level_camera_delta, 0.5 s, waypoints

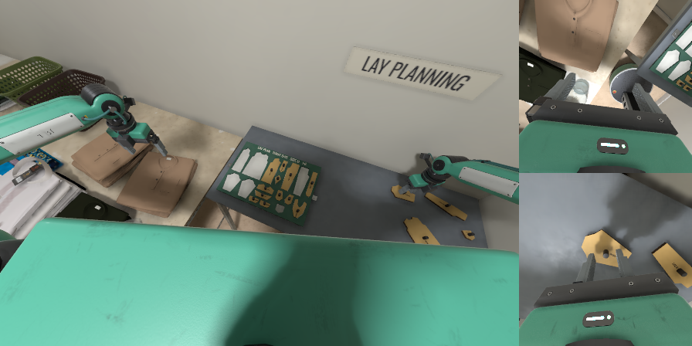R 668 713 336, 0 100 1, 100 0 9, 40. L -406 498 393, 0 100 0, 100 0 -7, 110. Base. Camera 748, 0 86 52, 100 0 0

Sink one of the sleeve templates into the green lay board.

R500513500500500500500 L499500500 B500500500
